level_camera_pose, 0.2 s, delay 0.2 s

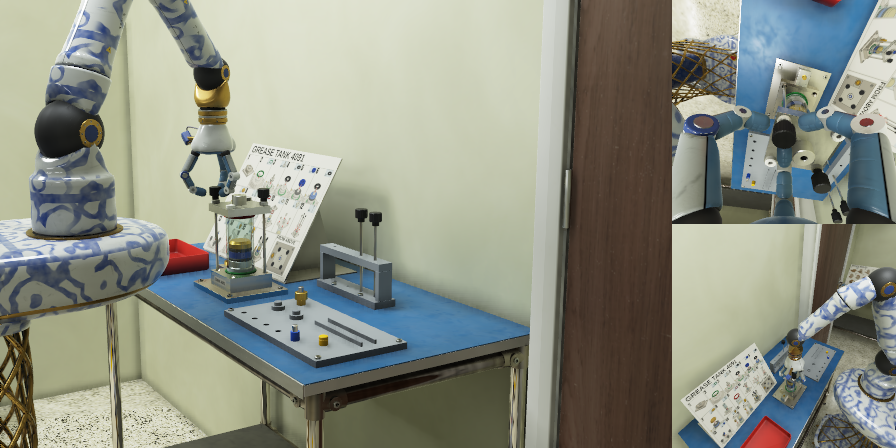R -252 282 1812, 0 100 -1, 96 0 29, 35, tips 0 -25 133, 22 13 132, -22 13 133. Base. Camera 472, 0 19 98, 100 0 0
R437570703500600499596500529035t500500500i500500500m500500500 B500500500

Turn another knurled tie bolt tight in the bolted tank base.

R437570703500600499537501593034m500501500
